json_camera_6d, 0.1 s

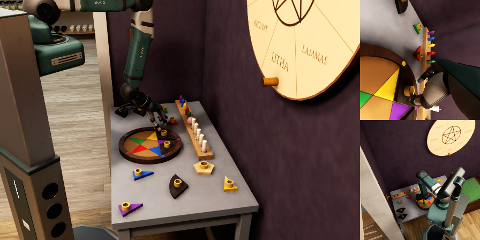R -79 28 1497, 41 89 19, 46 -38 80, 22, tips 15 21 124, 15 73 125, 6 44 72. Base. Camera 782, 1 -89 -46
{"arm": {"position": [-0.079, 0.028, 1.497], "rotation": [-0.788, 0.238, 0.568, 0.464, -0.378, 0.801], "gripper": 0.022, "thumb": [0.015, 0.021, 0.124], "index": [0.015, 0.073, 0.125], "middle": [0.006, 0.044, 0.072]}, "base": [0.000, 0.000, 0.000]}

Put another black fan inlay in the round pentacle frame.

{"arm": {"position": [-0.109, 0.001, 1.521], "rotation": [-0.825, 0.300, 0.479, 0.348, -0.397, 0.849], "gripper": 0.023, "thumb": [0.015, 0.021, 0.124], "index": [0.015, 0.072, 0.125], "middle": [0.007, 0.044, 0.074]}, "base": [0.000, 0.000, 0.000]}
